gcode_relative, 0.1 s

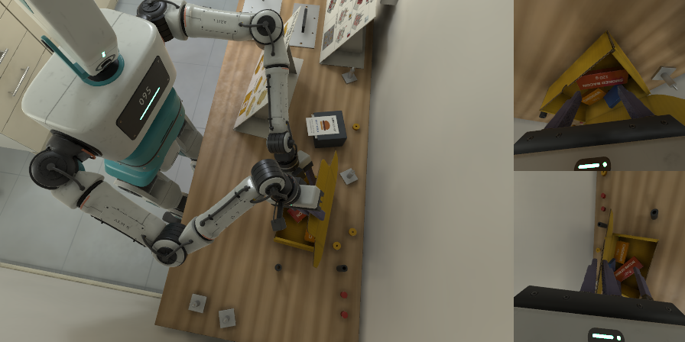R 646 -78 1030, 54 6 -84, -83 -9 -54, 12. L 601 3 862, 47 -25 -85, 47 88 0, 88. Base. Camera 573 -269 1815, -16 30 -94, 93 37 -4

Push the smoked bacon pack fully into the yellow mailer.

T2 G91 G1 X1.7 Y-0.7 Z-2.4
